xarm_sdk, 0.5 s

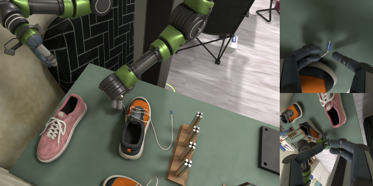R 425 -291 272, 11 49 -86, -49 -73 -48, 13, tips 0 -16 129, 12 14 131, -12 14 131. L 369 -83 13, 0 0 -100, -100 -5 0, 27, tips 0 23 129, 12 -21 130, -12 -22 130. Base. Camera 810 71 790, -55 -8 -83, -22 98 4
right.set_servo_cartesian([424.7, -290.9, 271.9, -151.2, 9.3, -29.1])
right.set_gripper_position(87)
right.move_thumb(0.0, -15.7, 129.1)
right.move_index(11.5, 14.3, 130.5)
right.move_middle(-11.5, 14.3, 130.5)
left.set_servo_cartesian([368.6, -82.6, 13.4, 180.0, 0.0, -87.4])
left.set_gripper_position(182)
left.move_thumb(0.0, 22.5, 129.1)
left.move_index(11.5, -21.3, 130.3)
left.move_middle(-11.5, -21.7, 130.4)
base.move(0.0, 0.0, 0.0)

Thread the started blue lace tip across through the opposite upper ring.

right.set_servo_cartesian([424.4, -290.7, 272.0, -151.2, 9.3, -29.1])
right.set_gripper_position(88)
right.move_thumb(0.0, -16.1, 129.4)
right.move_index(11.5, 14.5, 130.7)
right.move_middle(-11.5, 14.6, 130.8)
left.set_servo_cartesian([363.7, -82.3, -0.5, 180.4, -0.1, -82.6])
left.set_gripper_position(186)
left.move_thumb(0.0, 22.7, 128.7)
left.move_index(11.5, -21.7, 130.2)
left.move_middle(-11.5, -22.2, 130.4)
base.move(-0.1, 0.2, 0.0)
